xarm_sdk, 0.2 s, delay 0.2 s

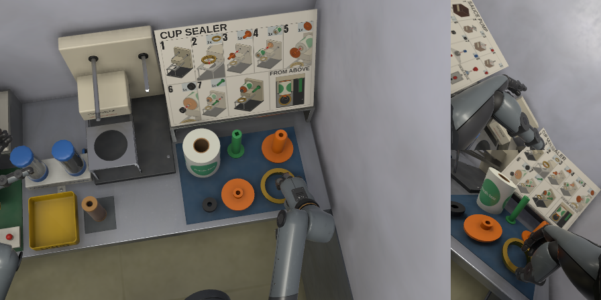R 297 -560 847, 17 -3 -99, 97 -19 17, 36, tips 17 20 123, 26 73 125, 6 73 125, -13 40 67. L 562 8 1204, 28 -95 16, -96 -27 9, 96, tips 17 13 122, 29 -106 123, 6 -107 125, -18 -107 121. Base. Camera 15 -227 2228, 32 -16 -93, -44 -90 1
right.set_servo_cartesian([297.0, -560.3, 847.4, 170.3, 0.1, 79.0])
right.set_gripper_position(321)
right.move_thumb(17.2, 20.3, 123.4)
right.move_index(25.9, 73.3, 124.5)
right.move_middle(5.6, 72.8, 124.6)
right.move_ring(-13.1, 40.2, 67.1)
left.set_servo_cartesian([561.8, 8.1, 1204.0, 28.4, -79.4, 77.5])
left.set_gripper_position(850)
left.move_thumb(16.8, 12.6, 122.0)
left.move_index(29.1, -106.0, 123.5)
left.move_middle(5.6, -106.9, 124.6)
left.move_ring(-18.0, -107.0, 121.0)
base.move(0.0, 0.0, 0.0)

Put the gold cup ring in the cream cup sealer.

right.set_servo_cartesian([293.9, -558.7, 807.4, 170.3, 0.1, 79.0])
right.move_thumb(17.1, 20.5, 123.4)
right.move_index(25.8, 73.4, 124.5)
right.move_middle(5.6, 72.9, 124.7)
right.move_ring(-13.1, 40.2, 67.2)
base.move(-0.1, 0.0, 0.0)
